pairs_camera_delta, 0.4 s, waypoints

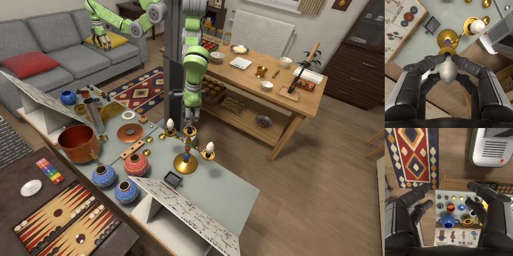R -646 -583 1298, -10 69 72, 86 42 -28, 65, tips 18 -40 146, 18 40 146, -18 40 146, -18 -40 146. L -13 -45 766, -10 68 72, -19 -73 66, 8, tips 19 11 146, 18 -13 146, -18 -13 146, -18 13 146. Base. Camera 883, 10 -68 -72

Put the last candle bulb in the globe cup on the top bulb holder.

R: position x=-1 y=+0 z=+0 grip=+1 thumb thumb_x=+0 thumb_y=+0 thumb_z=+0 index index_x=+0 index_y=+0 index_z=+0 middle middle_x=+0 middle_y=+0 middle_z=+0 ring ring_x=+0 ring_y=+0 ring_z=+0 | L: position x=+8 y=+2 z=+1 rotation rx=+0.2 ry=-1.2 rz=-1.3 grip=-8 thumb thumb_x=-1 thumb_y=-15 thumb_z=-7 index index_x=+0 index_y=+21 index_z=-10 middle middle_x=+0 middle_y=+23 middle_z=-11 ring ring_x=+0 ring_y=-22 ring_z=-11 | base forward=+0 left=+0 turn_left=+0.0
